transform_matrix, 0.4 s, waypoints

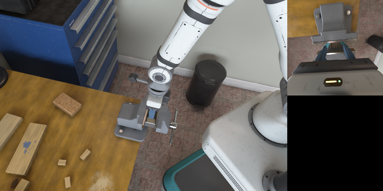R 344 272 136, 2 2 -100, 71 -71 0, 55. Camera 10 557 823, 48 -34 -81, -52 -85 5
matrix: 0.707 0.707 0.020 0.344 0.707 -0.707 0.018 0.272 0.027 0.001 -1.000 0.136; gripper: 0.055

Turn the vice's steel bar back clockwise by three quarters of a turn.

matrix: 0.592 0.777 0.214 0.371 0.755 -0.628 0.189 0.263 0.281 0.050 -0.958 0.170; gripper: 0.015
